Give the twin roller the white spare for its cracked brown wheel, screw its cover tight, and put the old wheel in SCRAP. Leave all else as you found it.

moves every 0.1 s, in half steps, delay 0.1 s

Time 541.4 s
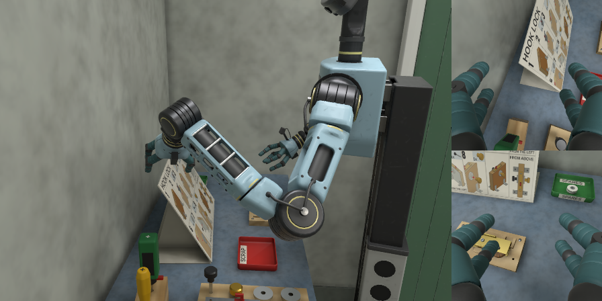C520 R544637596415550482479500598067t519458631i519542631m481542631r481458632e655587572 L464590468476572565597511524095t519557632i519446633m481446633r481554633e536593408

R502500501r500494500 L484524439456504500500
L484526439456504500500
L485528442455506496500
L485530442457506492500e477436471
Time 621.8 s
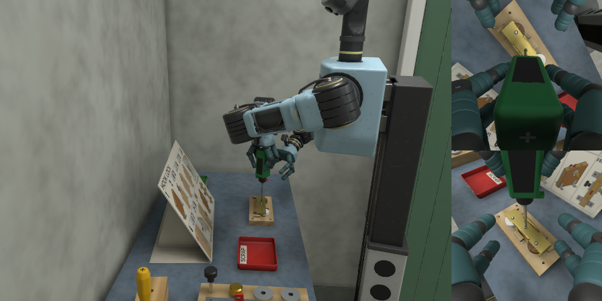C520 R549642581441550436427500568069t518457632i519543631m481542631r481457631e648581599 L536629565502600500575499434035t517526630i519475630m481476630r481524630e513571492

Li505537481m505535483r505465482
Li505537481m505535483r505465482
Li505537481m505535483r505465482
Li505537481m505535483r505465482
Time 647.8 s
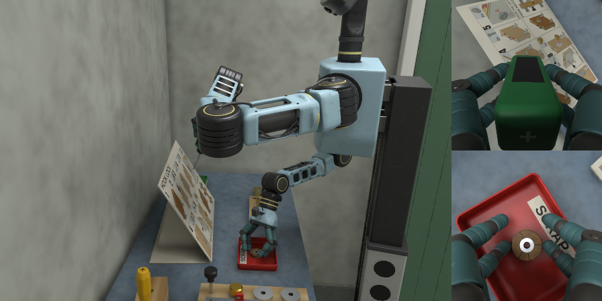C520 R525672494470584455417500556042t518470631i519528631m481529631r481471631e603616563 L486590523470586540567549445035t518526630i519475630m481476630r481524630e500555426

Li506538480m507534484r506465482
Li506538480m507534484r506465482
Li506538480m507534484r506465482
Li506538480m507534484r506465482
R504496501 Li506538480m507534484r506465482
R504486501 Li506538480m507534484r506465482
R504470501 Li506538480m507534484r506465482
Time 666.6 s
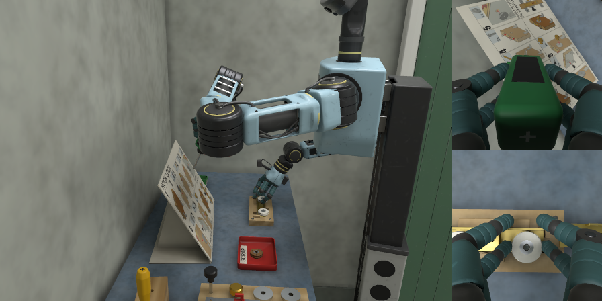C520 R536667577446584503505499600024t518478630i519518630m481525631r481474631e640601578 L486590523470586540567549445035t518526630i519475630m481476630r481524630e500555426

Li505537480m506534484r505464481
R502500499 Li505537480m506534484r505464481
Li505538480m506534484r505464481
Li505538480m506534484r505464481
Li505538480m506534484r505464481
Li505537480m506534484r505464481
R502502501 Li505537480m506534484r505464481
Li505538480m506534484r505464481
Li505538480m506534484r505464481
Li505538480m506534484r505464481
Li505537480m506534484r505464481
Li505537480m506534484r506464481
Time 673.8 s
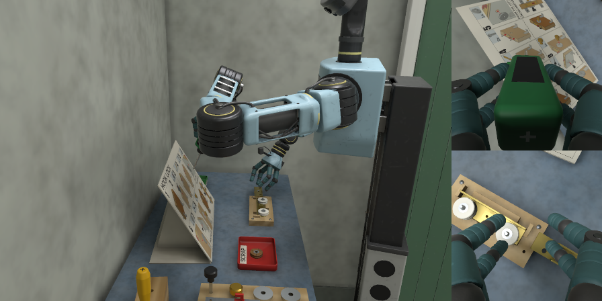C520 R536657586450582470451502587046t518469631i519532631m481532631r481468632e632579616 L486590524470586540567549445035t518526630i519475630m481476630r481524630e500555426

R502500530497454503500 Li507538480m507534484r507464481
R502500528497454503500 Li507538480m507534484r507464481
R502500523496454505500 Li507538480m507534484r507464481
R502502523496452505500 Lt499476491i507537480m507534484r507464481
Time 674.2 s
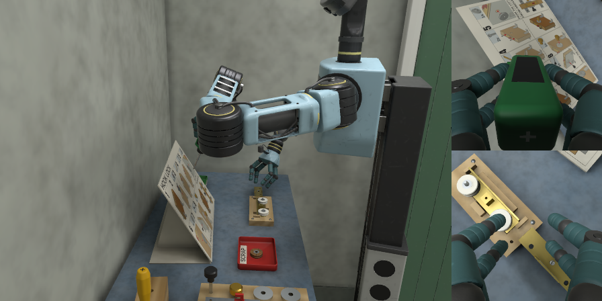C520 R537657592459580456429502571046t518469631i519532631m481532631r481468632e625575621 L486590524470586540567549445035t518526630i519475630m481476630r481524630e500555426

R500502523495452505500 Li507537480m507534484r507464481
R499504525497452503500 Li507538480m507534484r507464481
R499504525497454503500 Li507538480m507534484r507465481
R501506525497454503500 Li507538480m507534484r507465482
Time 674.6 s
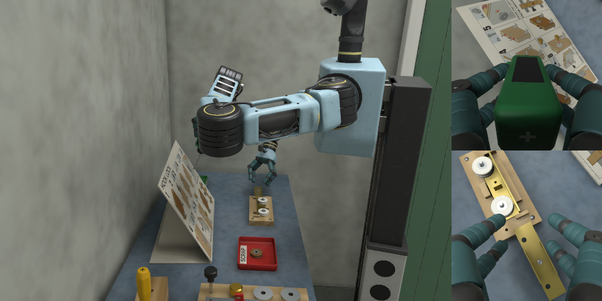C520 R537658596472578444412502547047t518469631i519532631m481532631r481468632e621581620 L486590524470586540567549445035t518526630i519475630m481476630r481524630e500555426

R501508525497454503500 Li507538480m507534484r507465482
R502510523497454503500 Li507538480m507534484r507465481
R500508521499460502500 Li507538480m507534484r507464481
R500506515499468502500 Li507538480m507534484r507465481
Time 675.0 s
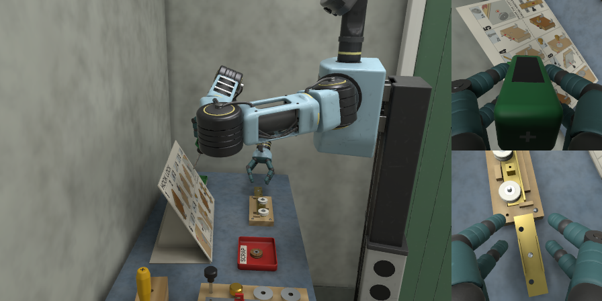C520 R537660601487576436402500521047t518469631i519532631m481532631r481468632e612586619 L486590524470586540567549445035t518526630i519475630m481476630r481524630e500555426

R502502509 Li507538480m507534484r507465482
Li507538480m507534484r507465482
R502500501502498501500 Li507538480m507534484r507465481
Li507538480m507534484r507464481
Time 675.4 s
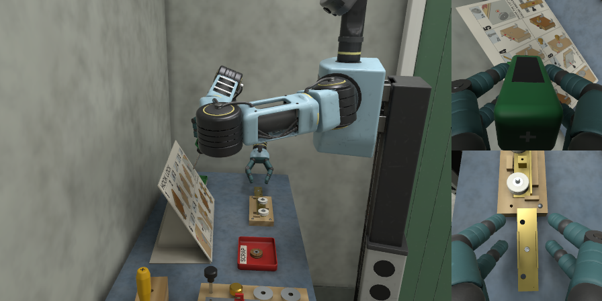C520 R537660603495575435400500507047t518469631i519532631m481532631r481468632e607588618 L486590524470586540567549445035t518526630i519475630m481476630r481524630e500555426

Li507538480m507534484r507465482
Rt500503500i500497500m500497501r500503500 Li507538480m507534484r507465482
R500512500t500505499i500493499m500494500r500507499 Li507538480m507534484r507465482
R499526502502498499500t500502500i500497500m500497500r500503500 Li507538480m507534484r507464481
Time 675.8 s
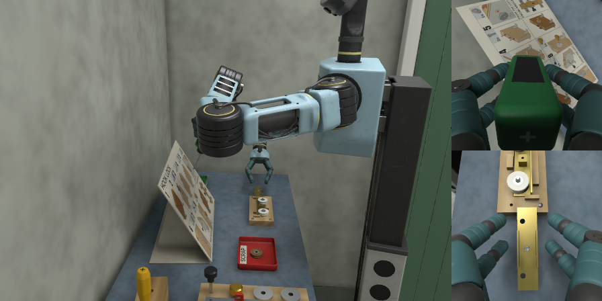C520 R537661603495576435400500507044t518470631i519530631m481530631r481469632e607588618 L486590524470586540567549445035t518526630i519475630m481476630r481524630e500555426

R499538502r500501500 Li507538480m507534484r507464481
R499540502i500501500m500501500 Li507538480m507534484r507465482
R502538501 Li507538480m507534484r507465482
R502534499 Li507538480m507534484r507465482
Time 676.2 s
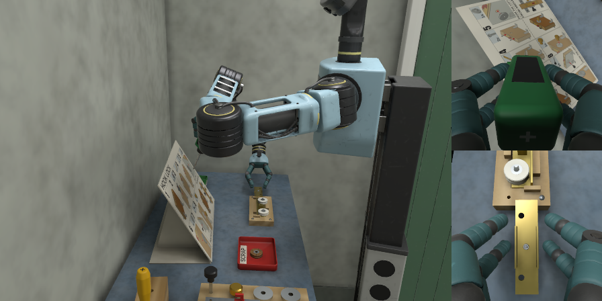C520 R537667604496576435400500506040t518471631i519528631m481528631r481472631e604591616 L486590524470586540567549445035t518526630i519475630m481476630r481524630e500555426

R503524497 Li507538480m507534484r507464481
Li507538480m507534484r507464481
Li507538480m507534484r507465482
Li507538480m507534484r507465482
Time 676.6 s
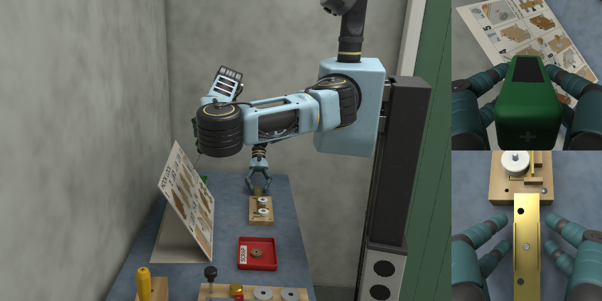C520 R537671604496576436400500506041t518471631i519528631m481528631r481472631e602593614 L486590524470586540567549445035t518526630i519475630m481476630r481524630e500555426

Li507538480m507534484r507465482
Rt500505500i500495500m500495500r500505500 Li507538480m507534484r507464481
Li507538480m507534484r507464481
R500498500t500505500i500495500m500495500r500506500 Li507538480m507534484r507465482
Rt500505500i500495500m500495500r500506500 Li507538480m507534484r507465482
Rt500502500i500498500m500499500r500501500 Li507538480m507534484r507465482
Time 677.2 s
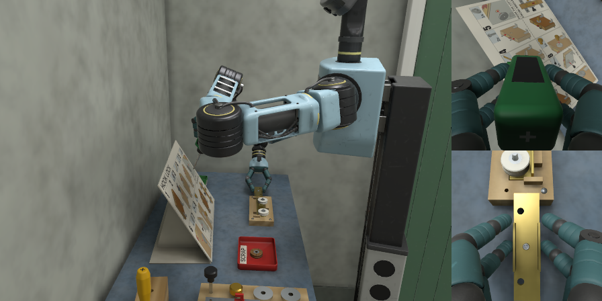C520 R537671604496577436400500506031t518476631i519524631m481524631r481476631e602593614 L486590524470586540567549445035t518526630i519475630m481476630r481524630e500555426

Rt500503499i500496499m500495499r500506498 Li507538480m507534484r507464481
Rt500505498i500492497m500490497r500511496 Li507538480m507534484r507464481
Rt500507497i500489496m500486495r500514495 Li507538480m507534484r507465482
Rm500486496 Li507538480m507534484r507465482
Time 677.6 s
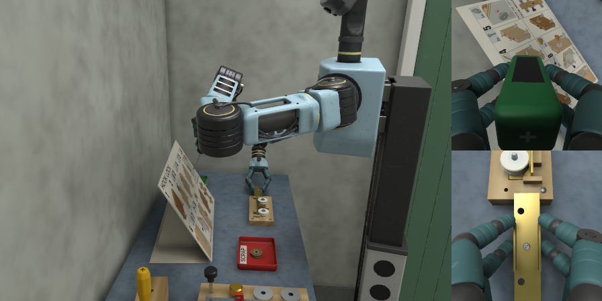C520 R537671604496577436400500506022t518481630i519519630m481524631r481477631e602593614 L486590524470586540567549445035t518526630i519475630m481476630r481524630e500555426

Ri500495499m500487496r500513496 Li507538480m507534484r507465482
R502498499i500498500 Li507538480m507534484r507464481
Li507538480m507534484r507464481
Li507538480m507534484r507465482
Li507538480m507534484r507465482
Li507538480m507534484r507465482
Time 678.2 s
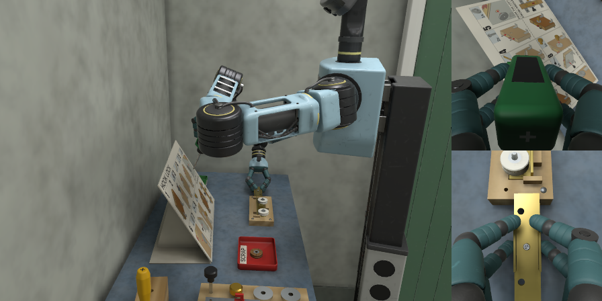C520 R537671604496576436400500506009t518486628i519511628m481523631r481478631e602593614 L486590524470586540567549445035t518526630i519475630m481476630r481524630e500555426

Li507538480m507534484r507464481
Li507538480m507534484r507464481
Li507538480m507534484r507465482
Li507538480m507534484r507465482
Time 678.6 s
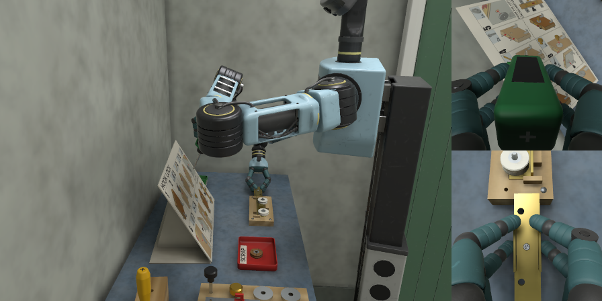C520 R537671604496577436400500506008t518486628i519511628m481523631r481478631e602593614 L486590524470586540567549445035t518526630i519475630m481476630r481524630e500555426

R502494499 Li507538480m507534484r507465482
R502486499 Li507538480m507534484r507464481
R503472497 Li507538480m507534484r507464481
R501456496 Li507538480m507534484r507465482
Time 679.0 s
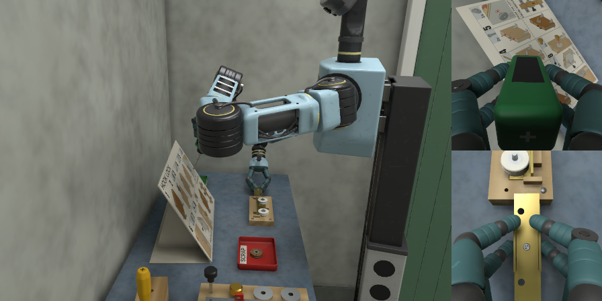C520 R537671604496577436400500506008t518486628i519511628m481523631r481478631e602593615 L486590524470586540567549445035t518526630i519475630m481476630r481524630e500555426

R502438484502500501500 Li507538480m507534484r507465482
R501426467504500499500 Li507538480m507534484r507465482
R503434432506500500500 Li507538480m507534484r507464481
R503452401509500498500 Li507538480m507534484r507464481
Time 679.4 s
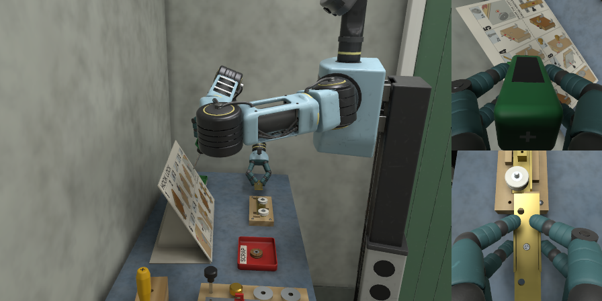C520 R537662602496578437400500506008t518486628i519511628m481523631r481478631e607589618 L486590524470586540567549445035t518526630i519475630m481476630r481524630e500555426

R503474380511500499500 Li507538480m507534484r507465482
R501490371513500499500 Li507538480m507534484r507465482
R501504371512500501500 Li507538480m507534484r507465482
R500514375512500501500 Li507538480m507534484r507464481
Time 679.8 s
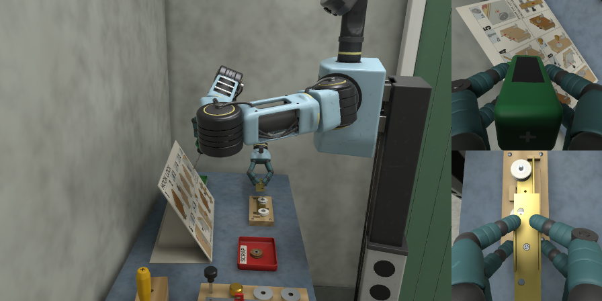C520 R537656584497582443400501506008t518486628i519511628m481523631r481478631e611587618 L486590524470586540567549445035t518526630i519475630m481476630r481524630e500555426

R501518396510500501500 Li507538480m507534484r507464481
R502518421 Li507538480m507534484r507465482
R503510453504500501500 Li507538480m507534484r507465482
Li507538480m507534484r507465482
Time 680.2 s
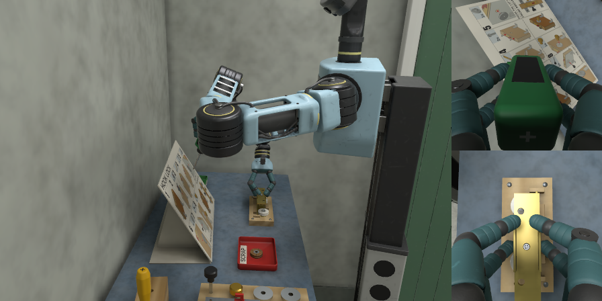C520 R536659565497586448400500506008t518486628i519511628m481523631r481478631e609593614 L486590523470586540567549445035t518526630i519475630m481476630r481524630e500555426

R502500494 Li507538480m507534484r507464481
Li507538480m507534484r507464481
Li507538480m507534484r507465482
R502500499 Li507538480m507534484r507465482
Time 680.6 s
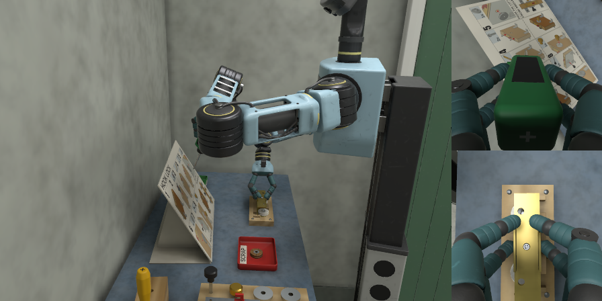C520 R536660563497586449400500506008t518486628i519511628m481523631r481478631e609594613 L486590524470586540567549445035t518526630i519475630m481476630r481524630e500555426

R501506498500502500500 Li507538480m507534484r507465482
R499512498 Li507538480m507534484r507464481
R498516499500502500500 Li507538480m507534484r507464481
R500518500 Li507538480m507534484r507465482
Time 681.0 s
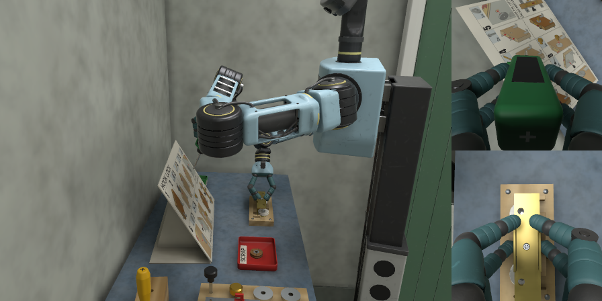C520 R536661562496586449400500507008t518486628i519511628m481523631r481478631e609594613 L486590524470586540567549445035t518526630i519475630m481476630r481524630e500555426

R500516500 Li507538480m507534484r507465482
R502514499 Li507538480m507534484r507465482
R502508499 Li507538480m507534484r507464481
Li507538480m507534484r507464481
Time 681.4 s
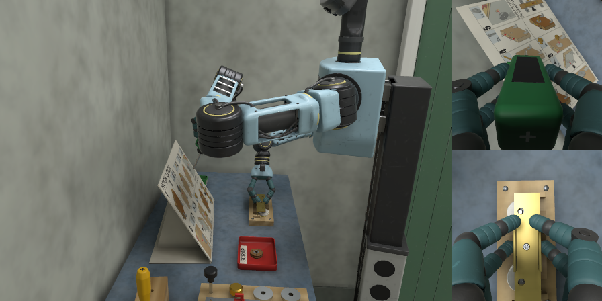C520 R536664562496586449400500507008t518486628i519511628m481523631r481478631e609596612 L486590524470586540567549445035t518526630i519475630m481476630r481524630e500555426

Li507538480m507534484r507465482
Li507538480m507534484r507465482
Li507538480m507534484r507465482
Li507538480m507534484r507464481
Li507538480m507534484r507464481
R502500499501500502500 Li507538480m507534484r507465482
R502504499 Li507538480m507534484r507465482
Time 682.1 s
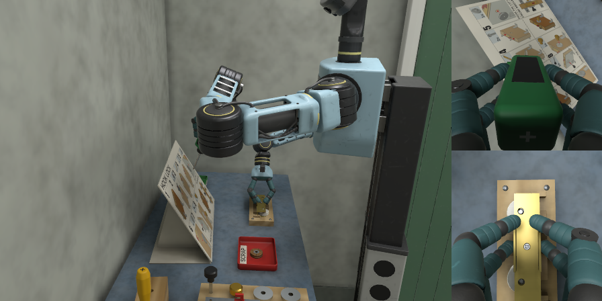C520 R536665562496586449400500507008t518486628i519511628m481523631r481478631e609596611 L486590524470586540567549445035t518526630i519475630m481476630r481524630e500555426

R502510499 Li507538480m507534484r507465482
Li507538480m507534484r507464481
Li507538480m507534484r507464481
R502500501 Li507538480m507534484r507465482
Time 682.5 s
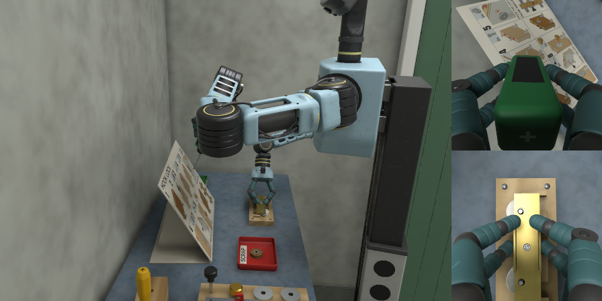C520 R536666562495586449400499507008t518486628i519511628m481523631r481478631e609596611 L486590524470586540567549445035t518526630i519475630m481476630r481524630e500555426

Li507538480m507534484r507465482
Li507538480m507534484r507465482
Rt500499500 Li507538480m507534484r507464481
Rt500494502i500507502m500494498r500506498 Li507538480m507534484r507464481
Rt500482503i500520503m500508500r500492500 Li507538480m507534484r507465482
Rt500474502i500530503m500518500r500481500 Li507538480m507534484r507465482
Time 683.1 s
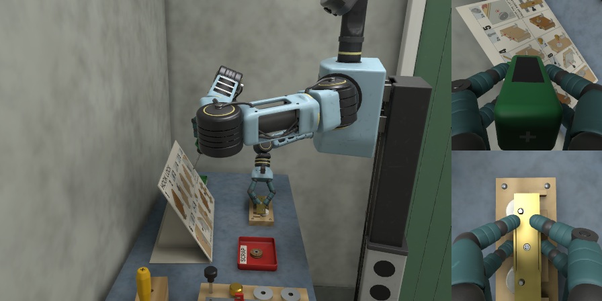C520 R536666563496586449400499507011t518484629i519512628m481523631r481478631e609596611 L486590523470586540567549445035t518526630i519475630m481476630r481524630e500555426

Rt500478501i500526502m500519500r500479500 Li507538480m507534484r507465482
Rr500480500 Li507538480m507534484r507464481
Rm500506500r500491500 Li507538480m507534484r507464481
Rr500498500 Li507538480m507534484r507465482
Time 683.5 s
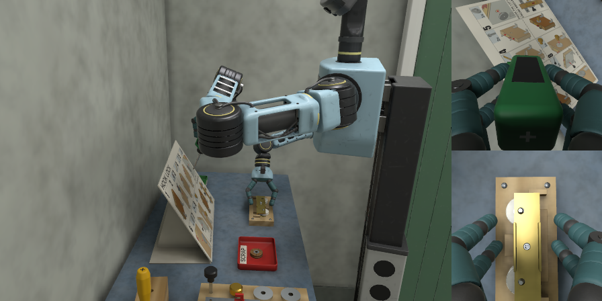C520 R536666563495586449400499507066t518458631i519540631m481541631r481459631e609596611 L486590524470586540567549445035t518526630i519475630m481476630r481524630e500555426

Li507538480m507534484r507465482
R501498498 Li507538480m507534484r507465482
Rr500501500 Li507538480m507534484r507464481
Li507538480m507534484r507464481
R502498499 Li507538480m507534484r507465482
R502490499 Li507538480m507534484r507465482
R502480499500502500500 L504496499i507538480m507534484r507465482
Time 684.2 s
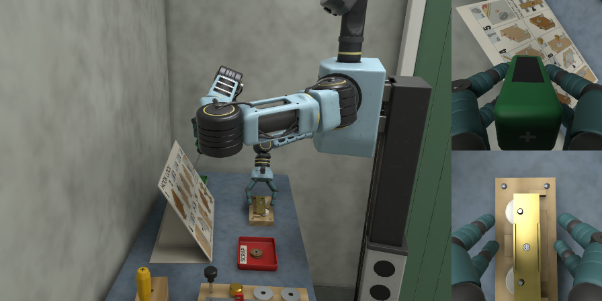C520 R536666562495586449400499507070t518457631i519543631m481543631r481456631e609596611 L486590524470586540567549445035t518526630i519475630m481476630r481524630e500555426

R501456502498504501500 L516492511501500502500i507538480m507534484r507464481
R500434508495508503500 L535488524503500503500i507538480m507534484r507464481
R496430520488516505500 L559486548503502503500i507538480m507534484r507465482
R496442530481524507500 L581486567503502503500i507538480m507534484r507465482
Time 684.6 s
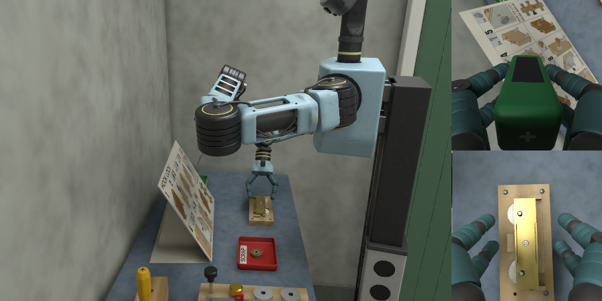C520 R535658563493585448401498510070t518457631i519543631m481543631r481457631e610594613 L489589526469586541567550445035t518526630i519475630m481476630r481524630e499555428

R498456535479530509500 L594504579499504498500i507538480m507534484r507465482
R504464537476534510500 L596524579493504490500i507538480m507534484r507465481
R513470535476534510500 L593544576488504484500i507538480m507534484r507464481
R520472531476534512500 L589554573485504481500i507538480m507534484r507464481
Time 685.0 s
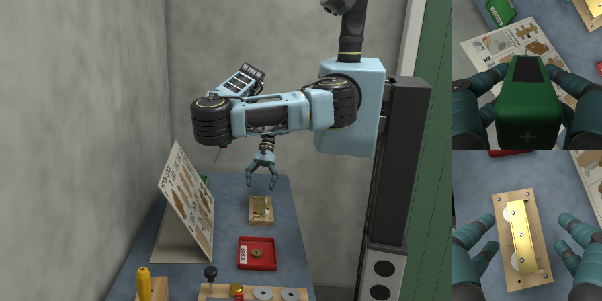C520 R535650569479577440404496528070t518457631i519543631m481543631r481457631e617586617 L505591540472587540567547443035t518526630i519475630m481476630r481524630e495555444

R525474528476534512500 L586564570481506478500t500476492i507538480m507534484r507465482
R528474527476536512500e555442505 L582570569477506477500i507538480m507534484r507465482
R530478525476536510500 L577576566475504478500i507538480m507534484r507464481
R537480523476534510500 L574584563471504479500i507538480m507534484r507464481e542538608
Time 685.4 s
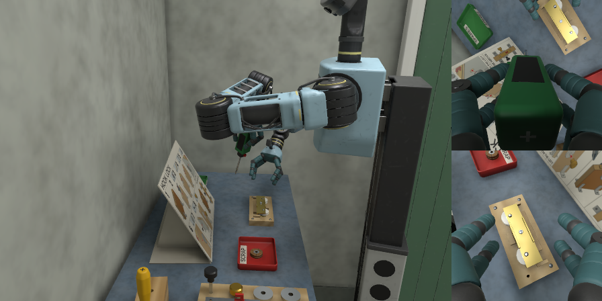C520 R539645574461566436413495548070t518457631i519543631m481543631r481457631e627576620 L520603553485595529570531436035t518526630i519475630m481476630r481524630e497559465

R546482520478534510500 L567592557469502479500i507537480m507534483r507464481
R553484517478534510500 L562596551467502478500i507537480m507534483r507464481
R552488513481530509500 L549582539470502483500i507538480m507534483r507464481
R543492508486524506500 L537564529477502487500i507538480m507534484r507464481
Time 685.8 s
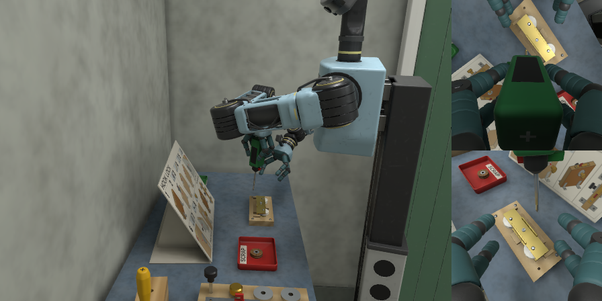C520 R546642578444555438425498566070t518457631i519543631m481543631r481457631e641573613 L532619563497600509572508431035t518526630i519475630m481476630r481524630e505565484

R526496503493514504500 L520536516486502492500i507538480m507534484r507464481
R513498499 L509516507i507537480m507534483r507464481
Li507537480m507534483r507464481
Li507538480m507534483r507464481
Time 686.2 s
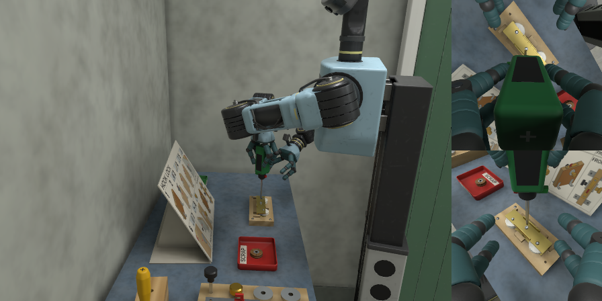C520 R550641580438550440430499572070t518457631i519543631m481543631r481457631e649573604 L535626566502600500571498430035t518526630i519475630m481476630r481524630e512568492

L501498496i507538480m507534484r507464481
Li507538480m507534484r507464481
Li507537480m507534483r507464481
Li507537480m507534483r507464481
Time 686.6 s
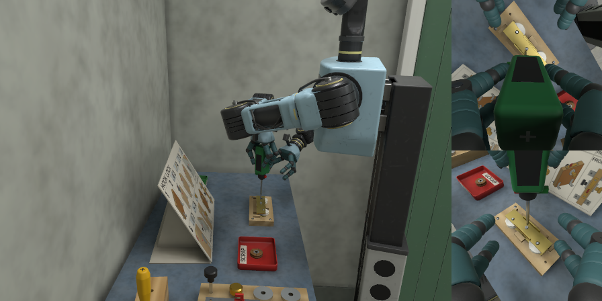C520 R550641580438550440430500572070t518457631i519543631m481543631r481457631e649573604 L535626566502600500571499430035t518526630i519475630m481476630r481524630e512568492

R501498496 Li507538480m507534484r507464481
Li507538480m508534484r507464481
Li507538480m508534483r507464481
Li507537480m508534483r507464481
Li507537480m508534483r507464481
Li507538480m508534484r507464481
R489504487 L501496496i507538480m508534484r507464481
R467512463498500501500 L502496494i507538480m508534483r507464481
R448518443e454530530 L502496492i507537480m508534483r507464481
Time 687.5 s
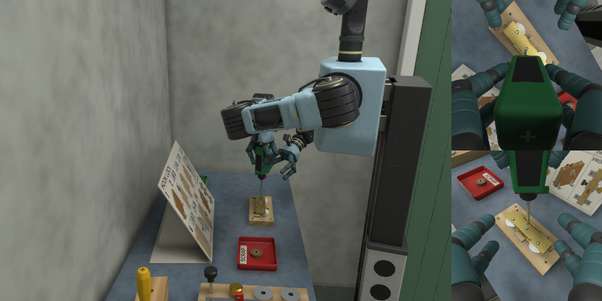C520 R550641579438550440430500572070t518457631i519543631m481543631r481457631e649573604 L535626566502600500571499430035t518526630i519475630m481476630r481524630e512568492

R439514437 Li507537480m508534484r507464481
R453506445 Li507538480m508534484r507464481
R481500459 Li507538480m508534484r507464481
R504498470 Li507538480m508534483r507464481
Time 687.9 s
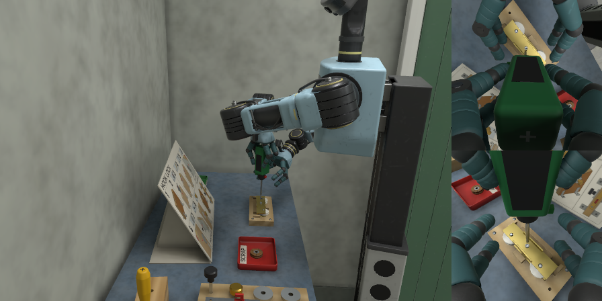C520 R540644570438549439430500572070t518457631i519543631m481543631r481457631e641579609 L535626565502600500572499430035t518526630i519475630m481476630r481524630e511568492

R517498476 Li507537480m508534483r507464481
R519498478i500499500 Li507538480m508534484r507464481
R513498485500500500500i500496500 Li507538480m508534484r507464481
R510498503i500494500 L501496498502500499500i507538480m508534484r507464481
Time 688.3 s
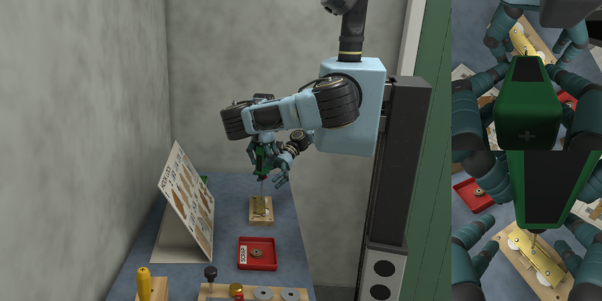C520 R541644565437549440430500572075t518457631i519548631m481543631r481457631e641578609 L536626565502600500572498430035t518526630i519475630m481476630r481524630e511568492

R515498529 Li507538480m508534484r507464481
R530492554 Li507538480m508534484r507464481
R552484573 Li507537480m508534484r507464481
R557478568i500500501 Li507537480m508534484r507464481
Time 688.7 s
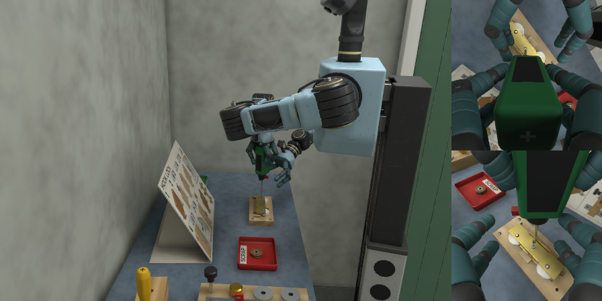C520 R544643569438549439430500572070t518457631i519543631m481543631r481457631e644577607 L535626565503600501572498430035t518526630i519475630m481476630r481524630e511568491

R542482543i500501500e533484472 Li507538480m508534484r507465481
Li507538480m508534484r507465481
Lt499476491i507538480m508534484r507464481
R501500498 L499498498i507538480m508534484r507464481
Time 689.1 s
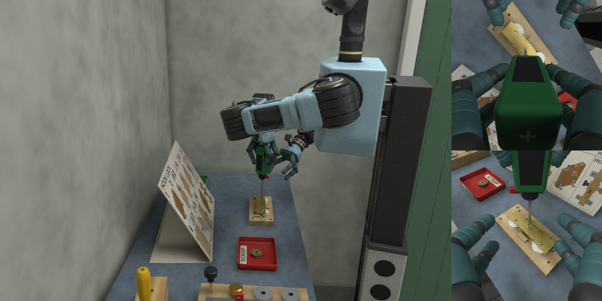C520 R552640579438549439430500572070t518457631i519543631m481543631r481457631e650573603 L536626565503600501571499430035t518526630i519475630m481476630r481524630e511568491

Li507537480m508534483r507464481
L501500498i507538480m508534483r507465481
L501502496i507538480m508534484r507465481
L501508496i507538480m508534484r507464482
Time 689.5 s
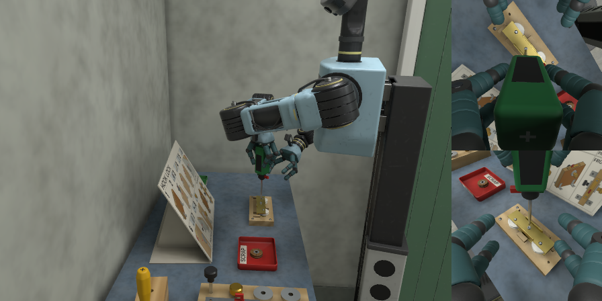C520 R551641579438549439430500572070t518457631i519543631m481543631r481457631e650573602 L535626565503600501572498430035t518526630i519475630m481476630r481524630e511568491

L501510496i507538480m508534484r507464481
L501510498i507538480m508534484r507464481
L501510498i507538480m508534484r507464481
L501510496i507538480m508534483r507465481
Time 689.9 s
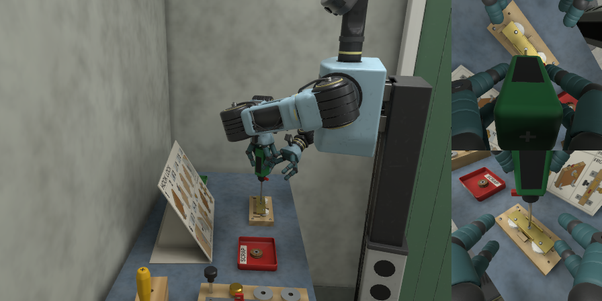C520 R551641579438549440430500572070t518457631i519543631m481543631r481457631e650573602 L535628565503600501571499430035t518526630i519475630m481476630r481524630e511569491

L503510497i507538480m508534483r507465481
L501510496i507537481m508534484r507465482
L501512498i507537481m508534484r507465482
L501510498i507537481m508534484r507465482
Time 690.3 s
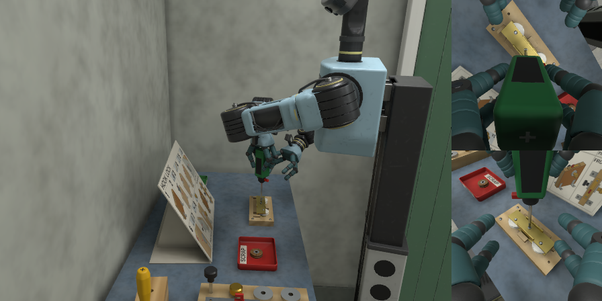C520 R552641578438549440430500572070t518457631i519543631m481543631r481457631e650573602 L535629565503600501571499430035t518526630i519475630m481476630r481523630e512569491

L501508498i507537481m508534484r507465482
Li507537481m508534484r507465482
Li507537481m508534484r507465482
Li507537481m508534484r507465482
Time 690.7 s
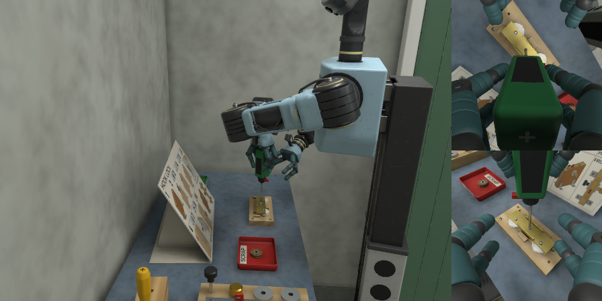C520 R552641579438549440430500572070t518457631i519543631m481543631r481457631e650573602 L535629565503600501572499430035t518526630i519474630m481476630r481523630e512569491

Li507537481m508534484r507465482
Li507537481m508534484r507465482
Li507537481m508534484r507465482
Li507537481m508534484r507465482
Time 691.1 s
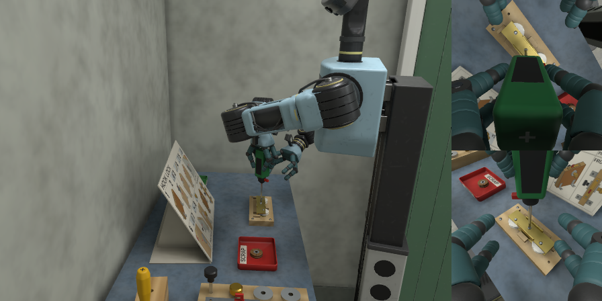C520 R552641579438549440430500572070t518457631i519543631m481543631r481457631e650573602 L535629565503600501571499430035t518526630i519474630m481476630r481523630e512569491

Li507537481m508534484r507465482
Li507537481m508534484r507465482
Li507537481m508534484r507465482
Li507537481m508534484r507465482
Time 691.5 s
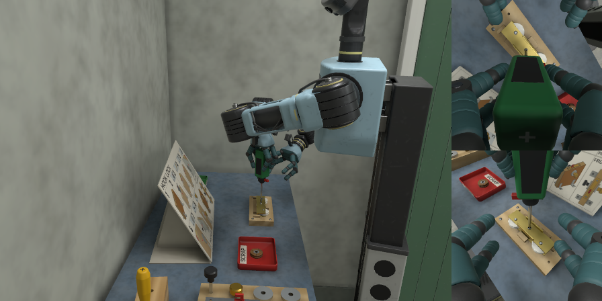C520 R552641579438549440430500572070t518457631i519543631m481543631r481457631e650573602 L535629565503600501571499430035t518526630i519474630m481476630r481523630e512569491

Li507537481m508534484r507465482
Li507537481m508534484r507465482
Li507538481m508534484r507465482
Li507538481m508534484r507465482
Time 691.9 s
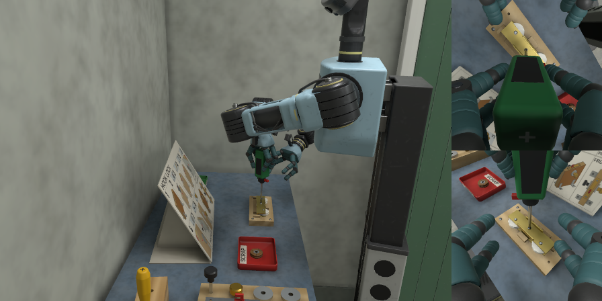C520 R552641579438549440430500572070t518457631i519543631m481543631r481457631e650573602 L535630565503600501571499430035t518526630i519474630m481476630r481523630e512569491

Li507537481m508534484r507465482
L501506496i507537481m508534484r507465482
L501508498i507538481m508534484r507465482
Li507538481m508534484r507465482
